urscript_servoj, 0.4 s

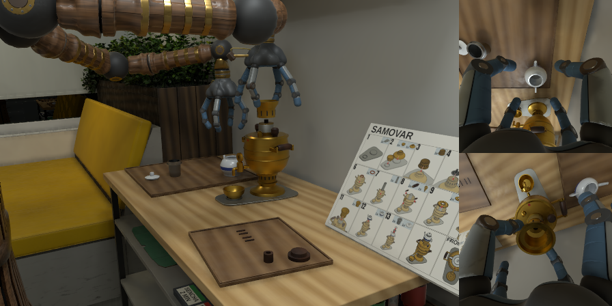R joints 15 85 -78 76 82 -100 36, 767 17 311, -1 -1 -100, 92 40 -1, 75, tips 0 -47 178, 116 0 177, 0 48 178, -115 0 177. L joints 47 73 -80 86 72 -98 -101, 765 320 197, 0 0 -100, 73 68 0, 110, tips 0 65 179, 65 0 179, 0 -65 179, -65 0 179. Torso joints 387. Base. Camera 38 -1150 451, 44 87 -22, 89 -46 -4
servoj([0.2604, 1.4822, -1.3697, 1.3288, 1.4328, -1.7465, 0.6359]) # right
rq_move(158) # right
set_thumb([0.000, -0.047, 0.178]) # right
set_index([0.116, 0.000, 0.177]) # right
set_middle([0.000, 0.048, 0.178]) # right
set_ring([-0.115, 0.000, 0.177]) # right
servoj([0.8211, 1.2683, -1.3962, 1.4973, 1.2496, -1.7090, -1.7664]) # left
rq_move(111) # left
set_thumb([0.000, 0.065, 0.179]) # left
set_index([0.065, 0.000, 0.179]) # left
set_middle([0.000, -0.065, 0.179]) # left
set_ring([-0.065, 0.000, 0.179]) # left
set_torso([0.387])
set_base([0.000, 0.000, 0.0000])

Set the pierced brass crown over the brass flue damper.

servoj([0.2613, 1.4685, -1.3742, 1.3341, 1.4188, -1.7344, 0.6381]) # right
rq_move(176) # right
set_thumb([0.000, -0.032, 0.173]) # right
set_index([0.116, 0.000, 0.176]) # right
set_middle([0.000, 0.027, 0.171]) # right
set_ring([-0.116, 0.000, 0.177]) # right
rq_move(110) # left
set_base([0.000, 0.000, 0.0001])
